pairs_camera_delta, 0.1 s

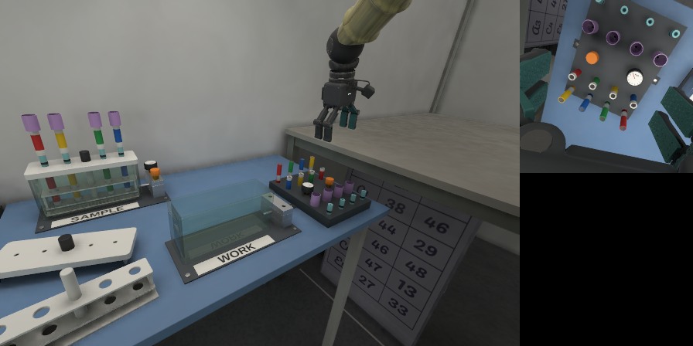R 225 -118 693, 7 85 52, -75 38 -53, 112. Camera 1244, 6 -91 -40

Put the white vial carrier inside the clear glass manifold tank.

position x=-87 y=+5 z=-1 rotation rx=+4.0 ry=-2.9 rz=+1.0 grip=+1
